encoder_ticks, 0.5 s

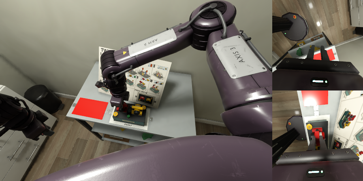R joints 99 14 -113 102 -68 4 113, 411 -15 138, 0 0 -100, 90 -43 0, 13. L joints 116 77 -121 132 -81 0 90, 341 300 191, 0 0 -100, 81 59 0, 21. Torso joints 840. Base. Head -15 56. Camera 123 -16 688, 53 -14 -83, -26 -97 0
3174,2205,761,3210,1278,2095,3335,13,3362,2919,669,3546,1121,2045,3067,21,840,0,0,2048,1877,2689

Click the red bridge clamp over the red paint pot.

3155,2199,748,3190,1291,2084,3322,0,3361,2913,670,3538,1123,2049,3064,21,839,0,0,2048,1877,2689
